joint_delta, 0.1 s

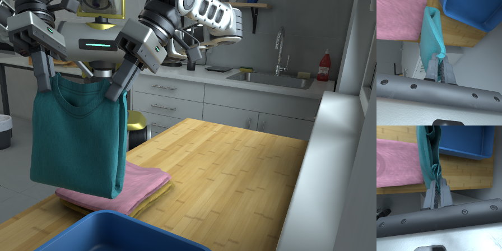R joints 124 19 -113 85 -78 56 -12, 561 -15 253, 49 24 -84, 86 -27 43, 7. L joints 108 31 -96 66 -62 70 -79, 602 113 253, 27 -48 -84, 86 -27 43, 7. Torso joints 426. Base. Camera 1165 185 386, -94 10 -31, 9 99 6

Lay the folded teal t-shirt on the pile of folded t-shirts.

R519463472523457492619498 L475507518479510505411497 B500500500
